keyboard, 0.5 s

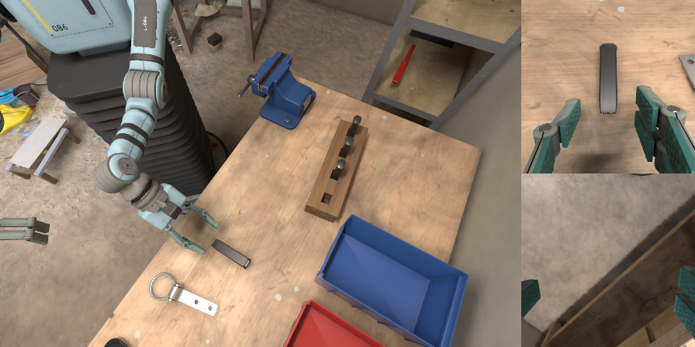R -566 555 111, 0 100 0, 97 0 24, 120. L -161 599 133, 57 75 -34, -52 0 -86, 54. Camera 662, -4 90 43, 100 5 0

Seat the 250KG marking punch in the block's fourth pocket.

L> d20 f28 s13 e1 x9
